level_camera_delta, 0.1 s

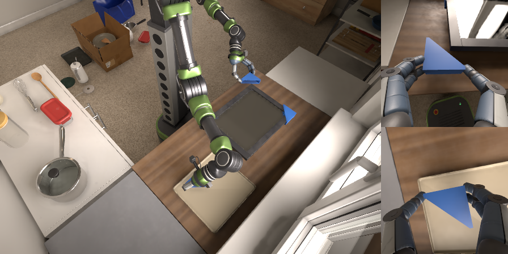R 14 919 316, -28 94 22, 77 8 63, 71, tips 0 -44 145, 12 43 146, -12 45 147. L 307 921 901, 48 62 -62, -79 1 -61, 71, tips 0 44 145, 12 -45 147, -12 -44 147. Base. Camera 1869, 0 85 53, 100 0 0

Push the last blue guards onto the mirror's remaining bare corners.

R514499504479484501485t500515499i500488499m500485499 L500500500500500500485t500485499i500514499m500513499 B500500500
